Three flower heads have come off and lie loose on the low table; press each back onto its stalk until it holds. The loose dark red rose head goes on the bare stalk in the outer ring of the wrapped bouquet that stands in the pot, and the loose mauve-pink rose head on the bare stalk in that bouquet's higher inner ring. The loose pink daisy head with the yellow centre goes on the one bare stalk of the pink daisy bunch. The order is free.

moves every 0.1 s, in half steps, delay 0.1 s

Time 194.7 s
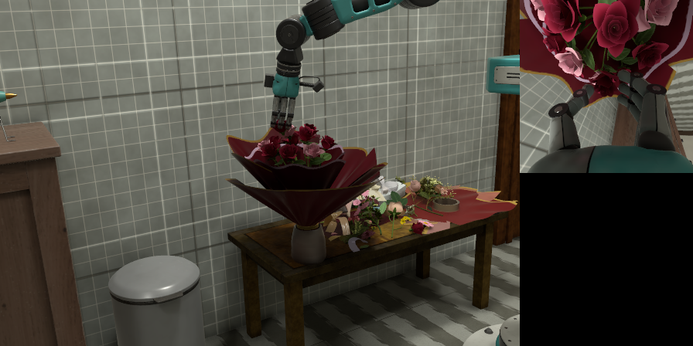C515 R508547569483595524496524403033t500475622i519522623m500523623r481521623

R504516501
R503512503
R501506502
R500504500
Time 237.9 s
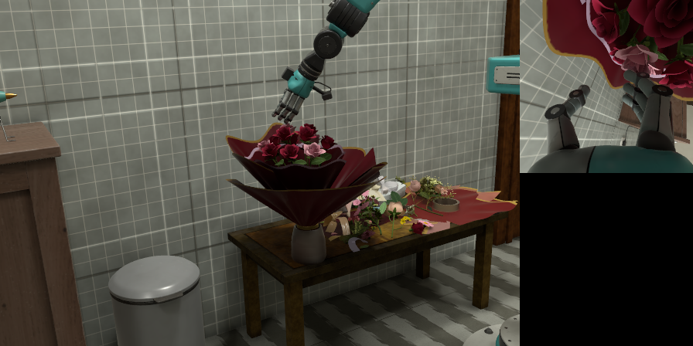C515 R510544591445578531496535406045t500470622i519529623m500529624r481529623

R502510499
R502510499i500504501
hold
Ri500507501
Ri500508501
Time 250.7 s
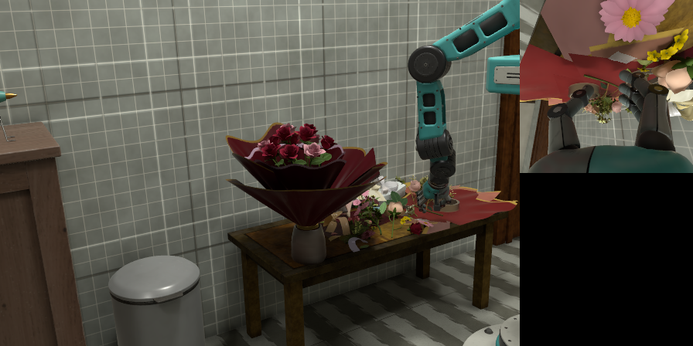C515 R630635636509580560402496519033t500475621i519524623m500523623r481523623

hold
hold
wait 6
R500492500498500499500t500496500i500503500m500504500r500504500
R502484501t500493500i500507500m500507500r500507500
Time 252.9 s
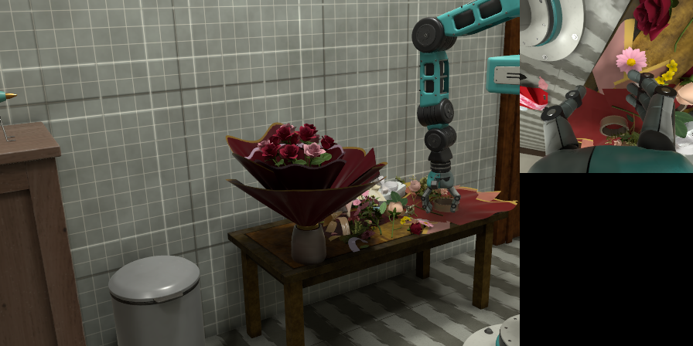C515 R631631620503600499413503549055t500465621i519534623m500535623r481535623

R448480491460506543500
R454476501466504544500
R463476506474500538500
R475480507482498532500
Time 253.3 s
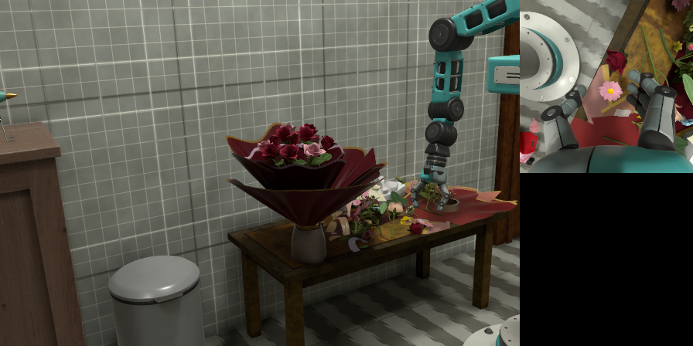C515 R620627616473591470416493554055t500464621i519534623m500535623r481535623

R486488506490500520500
hold
R500500500499500502500
hold
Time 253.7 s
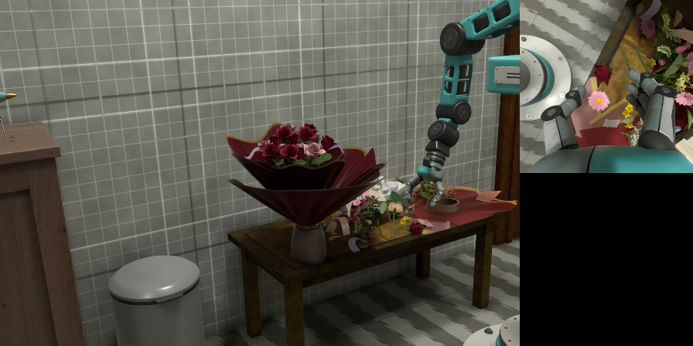C515 R616623618460583462418485554055t500464621i519534623m500535623r481535623

hold
hold
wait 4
R495508494499510496500t500499500i500501500m500501500
R491518489498522491500t500498500r500501500
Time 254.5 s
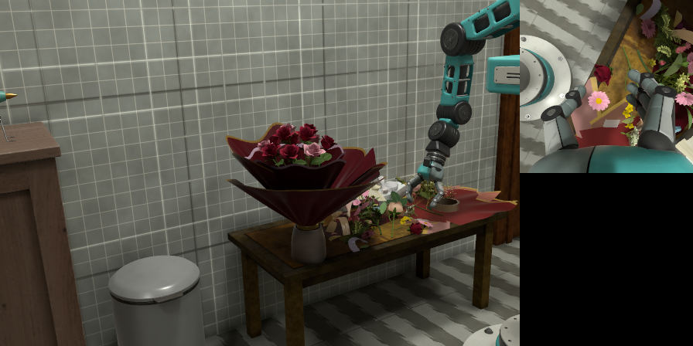C515 R616624617459583462418484554055t500464621i519534623m500535623r481535623

R486526483495530488500
R483532480496536486500i500501500
R483536478496534486500
R483536478495530488500
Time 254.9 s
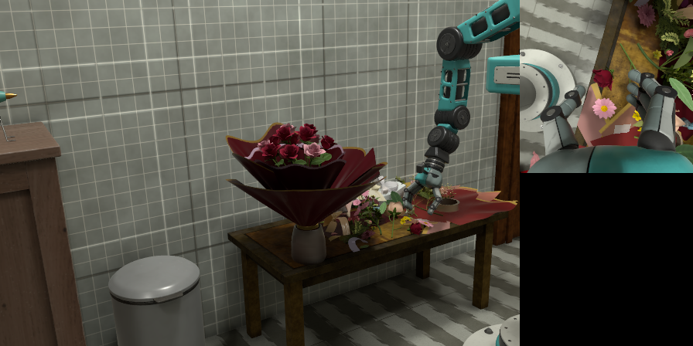C515 R613629614459586469430493571057t500463621i519535623m500535623r481535623

R486534485498520491500
R490532491499510496500
R493526496
R493520496
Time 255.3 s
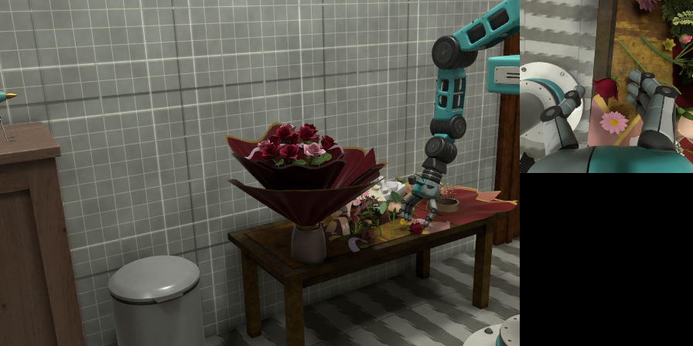C515 R610637611461588473442499582057t500463621i519535623m500535623r481535623

R495514496
R496510499
R498508501
hold
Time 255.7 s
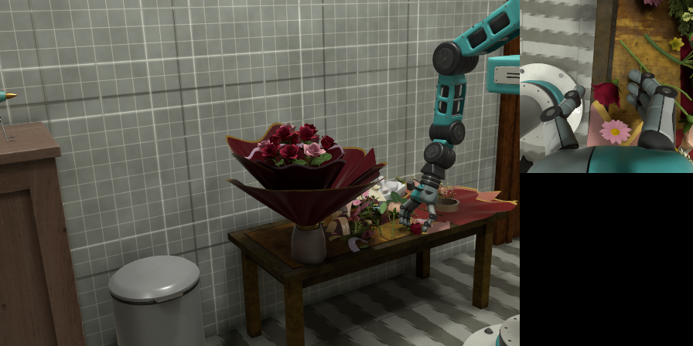C515 R609640610460588473442499582057t500463621i519535623m500535623r481535623

R501502498
hold
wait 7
R499502502t500504500i500497500m500497500r500496500
Rt500507500i500493500m500493500r500493500
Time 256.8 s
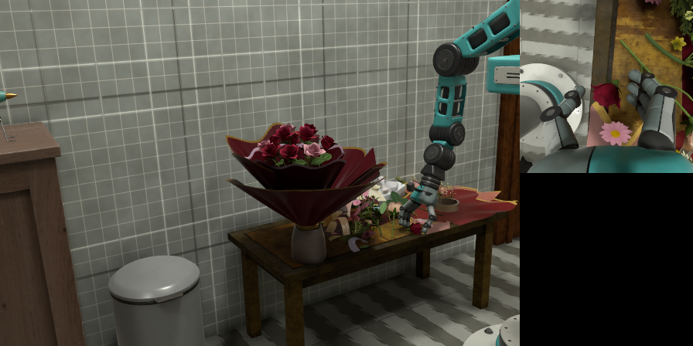C515 R609641610460588473442499582057t500463621i519535623m500535623r481535623

Rt500511500i500490500m500490500r500490500
Rm500493500
Rt500504500i500498500m500498500r500498500
Rt500500501i500499500m500499500
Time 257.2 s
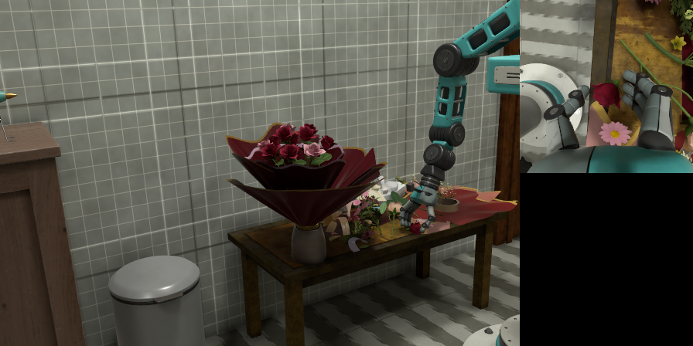C515 R609641610460588473442499582042t500471621i519528623m500528623r481527623

Ri500497500m500496500r500497500
Rt500502500i500499500m500499500r500499500
Rt500508499i500496500m500496500r500496500
Rt500514497i500495499m500494499r500495499
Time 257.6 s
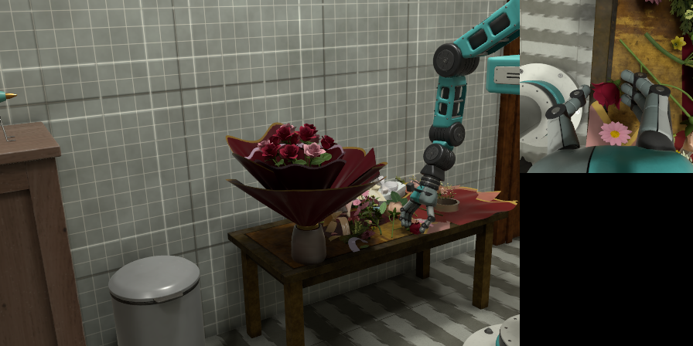C515 R609641610460588473442499582041t500471622i519526623m500526623r481526623

Rt500514496i500494499m500493498r500494499
Rt500514497i500494499m500490498r500492499
Ri500495499m500489498r500491499
Rr500490498
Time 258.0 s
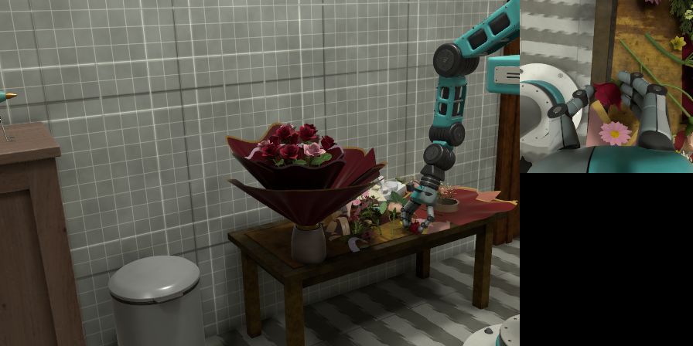C515 R609641610460588473442499582036t500475621i519521622m500527623r481525623

Ri500497500m500488498r500490498
Rt500510497i500499500m500489498r500491498
Rt500508498i500501501m500492499r500493499
Rt500506498m500494499r500496499
Rt500504499i500503501m500496499r500497500
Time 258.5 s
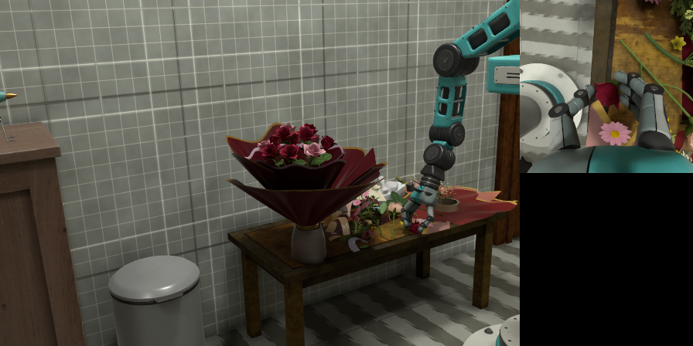C515 R609641610460588473442499582033t500477621i519517622m500524623r481523623

Rt500503499i500503500m500497499
R500498500t500502500i500503500r500499500
R499492502t500501500m500498499
R499486504m500497499r500498499
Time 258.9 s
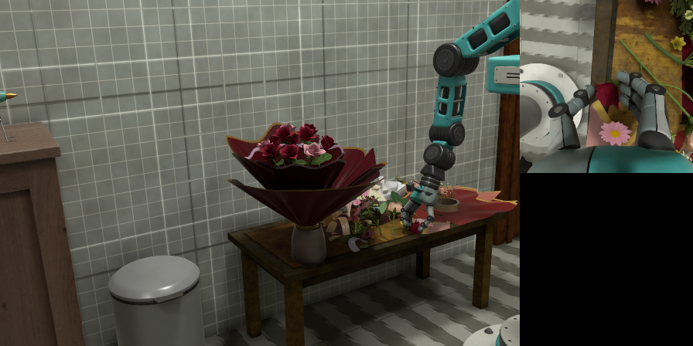C515 R609641610460588473442499582033t500476621i519520622m500524623r481523623

R499484504t500503499m500496499r500497499
R498482506t500504499
R498480508t500505499i500499500
R499486504t500506499m500495500r500497500
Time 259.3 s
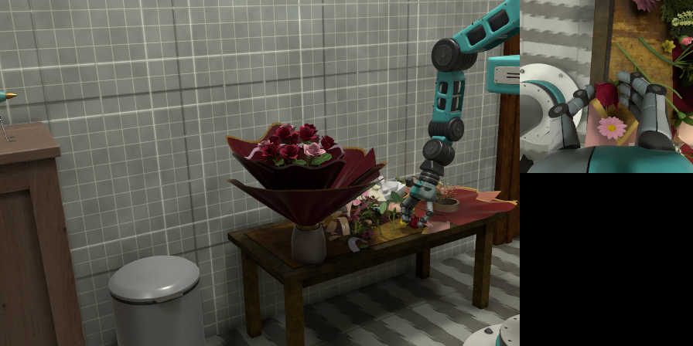C515 R608637611460588473442499582032t500476621i519521623m500523623r481522623

hold
Rt500505499i500499500r500496499
Rt500504499m500496499r500497499
Rt500502500i500500501m500498500r500498500
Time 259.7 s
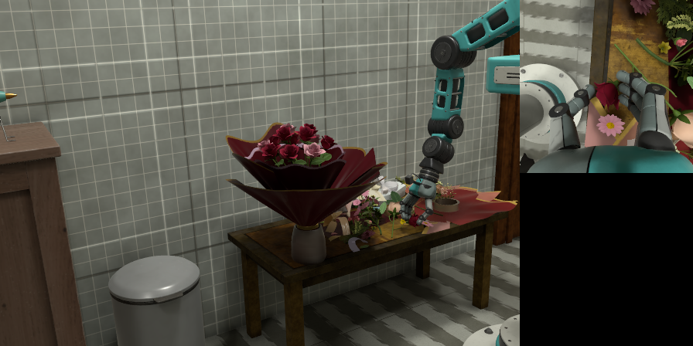C515 R608636612460588473442499582031t500477621i519520622m500523623r481522623

Rt500501500i500501500r500499500
hold
Rt500501500i500501500r500499500
hold
Rt500501500m500499499
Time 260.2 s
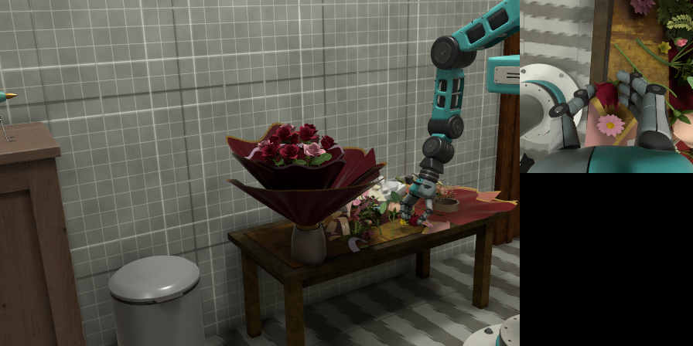C515 R608636612460588473442499582032t500476622i519521623m500523624r481522623

R501494502i500501500
R502486507502498499500
R504484509504498495500
R505486510505496491500t500501500r500499500
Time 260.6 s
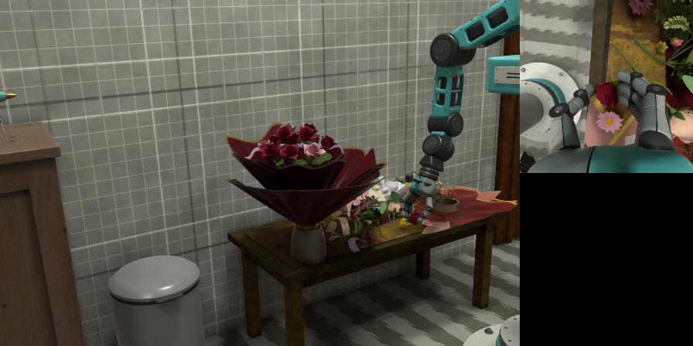C515 R609634613461589474442498581033t500476622i519522623m500523623r481522623

R510488515506494485500m500499500
R513490518509492482500
R519492522515488477500
R522496525518488474500r500500499
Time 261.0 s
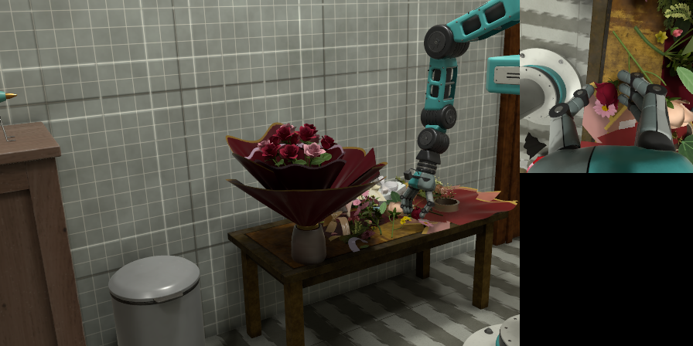C515 R612632616473594478438500578033t500475622i519522623m500524623r481522623

R523496528521488471500
R525496530524486469500
R526498531523488471500m500498500r500499500
R526498531525488472500t500502499i500499500m500497499
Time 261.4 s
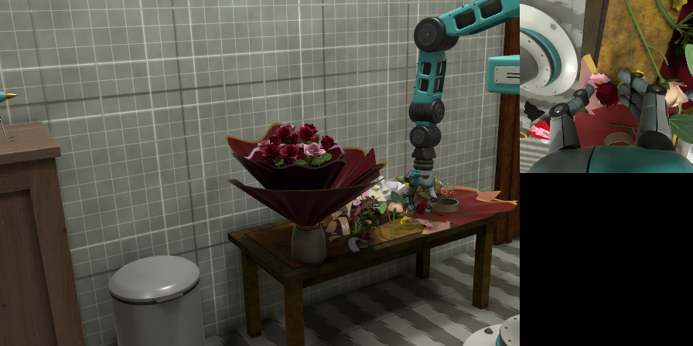C515 R617631623496600493430502572033t500475622i519522623m500524623r481523622

R527498529527488472500t500503499r500498500
R526498526528488477500
R525502522527488479500
R524504517527488479500m500497500
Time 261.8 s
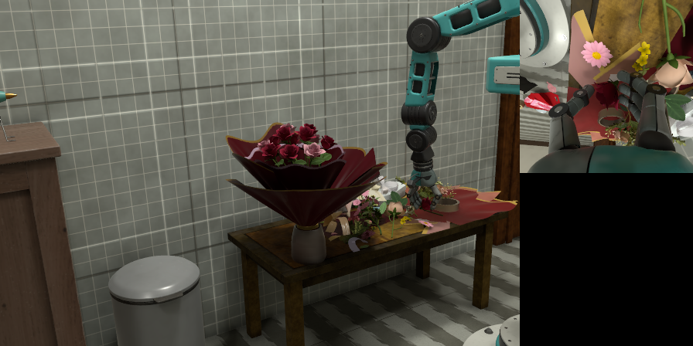C515 R624630630514598513425502566032t500476622i519521623m500523623r481522623

R520506516526490481500
R517506513523490484500
R514510510520492487500
R510514507518494489500m500498500
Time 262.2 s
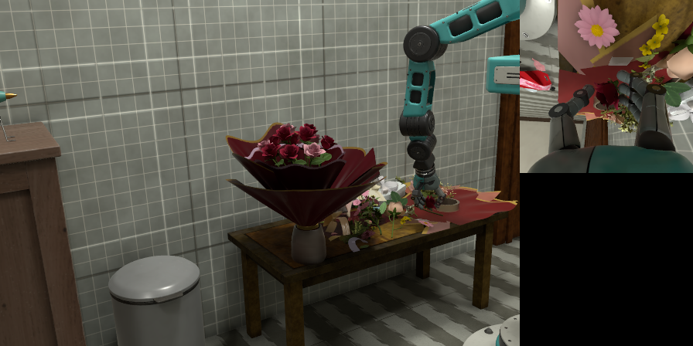C515 R628632634525591533420500560032t500476622i519521623m500523623r481522623

R509518505513494491500t500502500
R505520504510496495500r500499500
R504522501507498498500i500501500
R502522499t500501499m500499499
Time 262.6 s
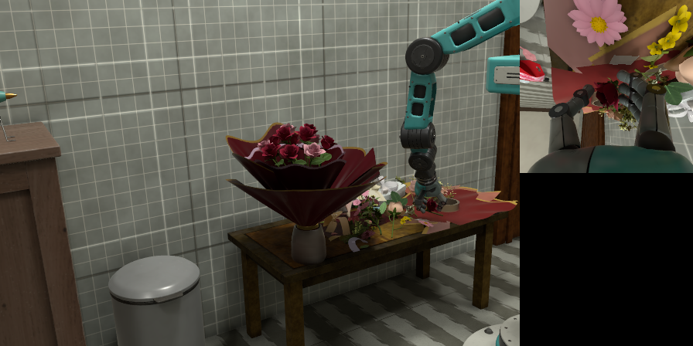C515 R630636635528586542418499557033t500476622i519521623m500523623r481522623

R502514501
hold
Rt500502500m500497500
Rt500505499i500498500m500496500r500497500
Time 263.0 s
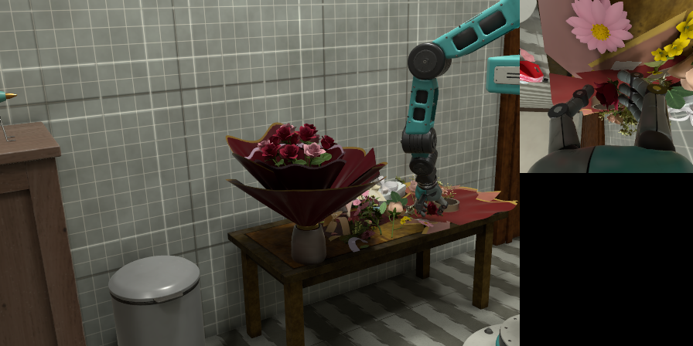C515 R630638635528586542418499557033t500475621i519522623m500523623r481522623

Rt500508498i500497499m500494499r500496499
Rm500495499
Rt500505499i500499500m500497499r500497499
Rt500503500r500498500
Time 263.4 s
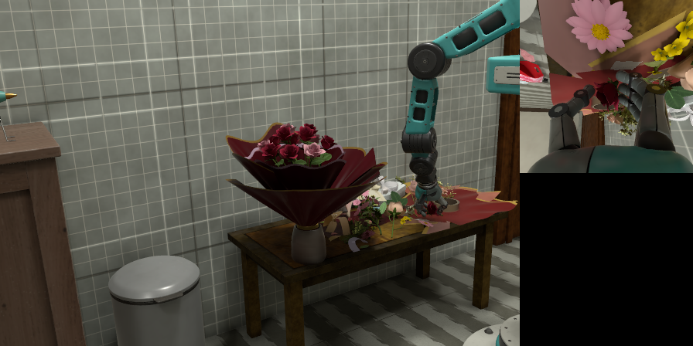C515 R630638635528586542418499557031t500477621i519519622m500523623r481522623

Rt500502500i500501501m500498500r500499500
Rt500501500
R500504500i500501500m500499500r500499500
R500510500t500501500i500501500
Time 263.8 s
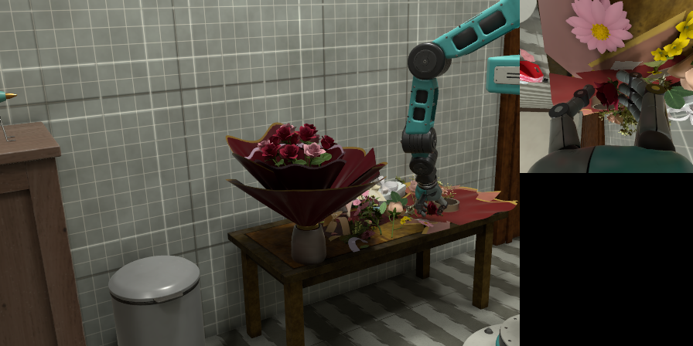C515 R630638635528586542418499557032t500476622i519520623m500523623r481522623

R500512500
R500512500i500501500r500499500
R501510498t500501500
R500508500r500500499
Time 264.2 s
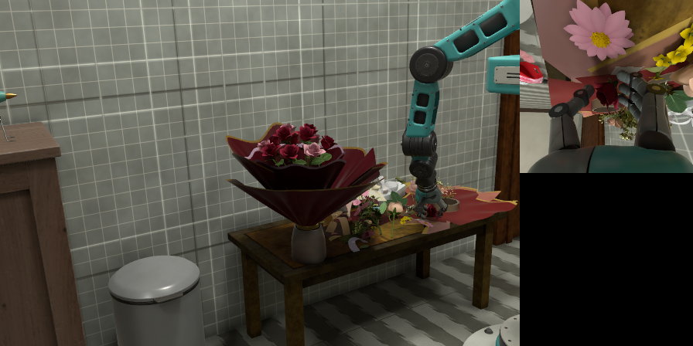C515 R630641635528586542418499557032t500476622i519521623m500523623r481522623

Rr500500499
R500502500
hold
Rr500499500
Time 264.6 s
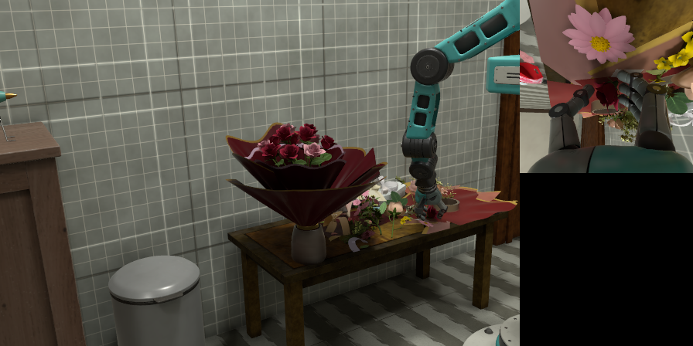C515 R630641635528586542418499557032t500476622i519521623m500523623r481522622

Rm500498499
hold
hold
Rt500501500m500499500
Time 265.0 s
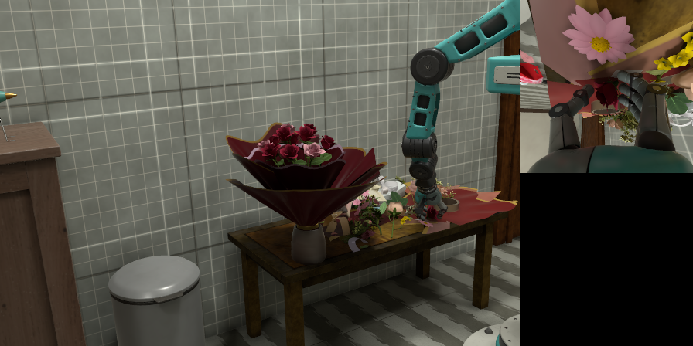C515 R630641635528586542418499557032t500476622i519521623m500523623r481522622

Rt500499500m500500501r500501500
Ri500501500m500501500
Rt500499500m500501500r500502500
Rt500499500i500502500m500502500
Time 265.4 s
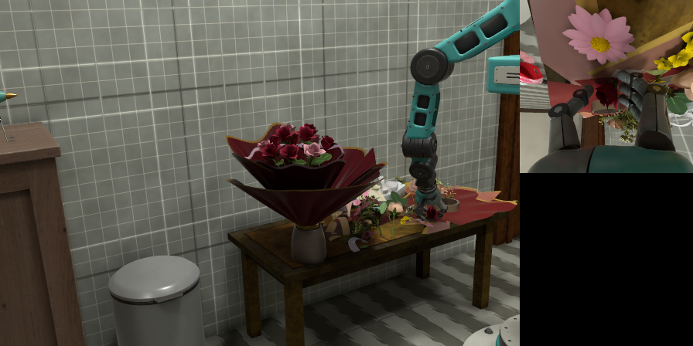C515 R630641635528586542418499557034t500475622i519522623m500524623r481523623

Rt500497500i500503500m500503500r500503500
Rt500493500i500507500m500505500r500506500
Rt500491500i500510500m500508500r500509500
Rt500490500i500511500m500509500r500511501
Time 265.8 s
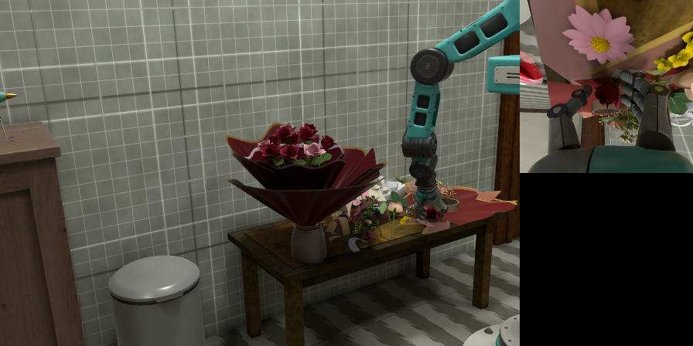C515 R630641635528586542418499557041t500471622i519526623m500527623r481527623

Rr500508501
Ri500505500
hold
hold
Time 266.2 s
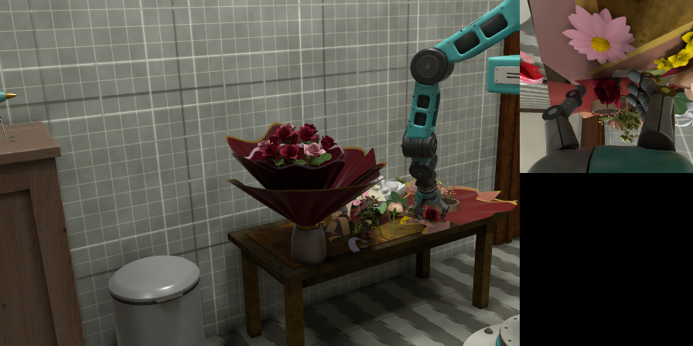C515 R630641635528586542418499557056t500464622i519535623m500535623r481536624

hold
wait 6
R499492498t500498500i500502500m500503500r500502500
R499484496t500497500i500503500
R499480496499502502500
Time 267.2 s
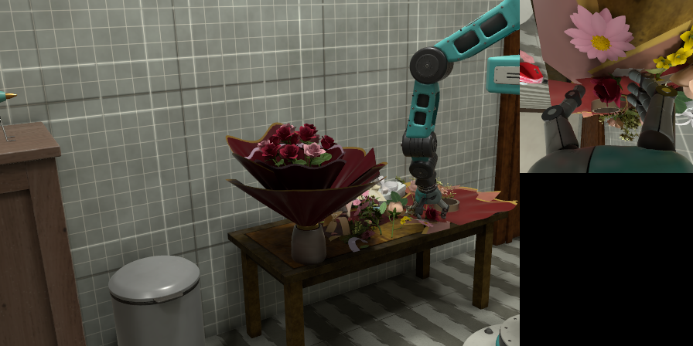C515 R630640635528586542418499557059t500463622i519536623m500536623r481536624

R499480496500506506500
R501478496498514514500
R504478495496524522500
R507480496496532528500
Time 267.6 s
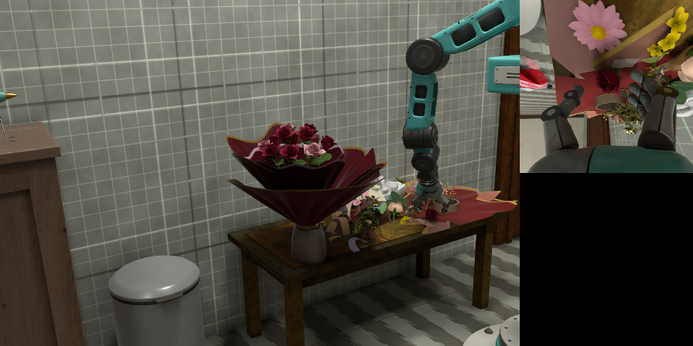C515 R630635634524589539423493563062t500461622i519538623m500538623r481537624

R509482496496536534500
R509482496495540538500
R509484496495542540500
R511488499495542540500
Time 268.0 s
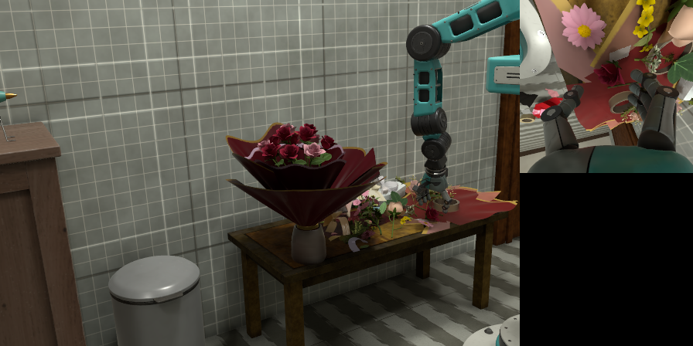C515 R631632632510594531448478582062t500461622i519538623m500538623r481537624

R511492499494544542500
R508494500494542542500
R510498501494544542500
R508502500495542540500
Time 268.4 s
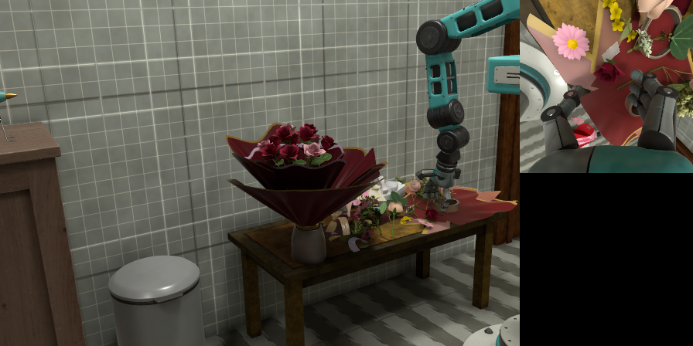C515 R633630632489596527486471595062t500461622i519538623m500538623r481537624

R506504500495538538500
R504504501496534536500
R504506501495532532500
R499508502497524524500
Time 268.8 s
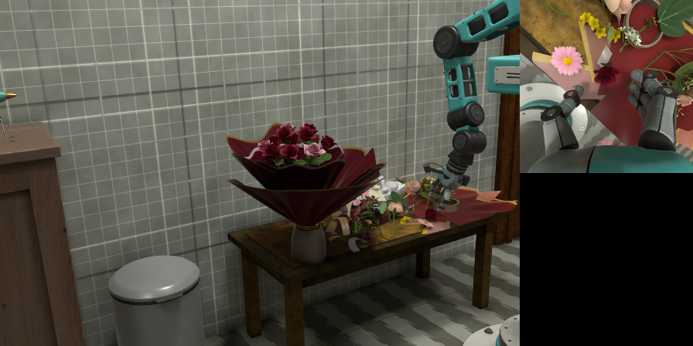C515 R634631632471591529522477595062t500461622i519538623m500538623r481537624

R499510502497516518500
R499504502499508510500
hold
R500500500500500500500
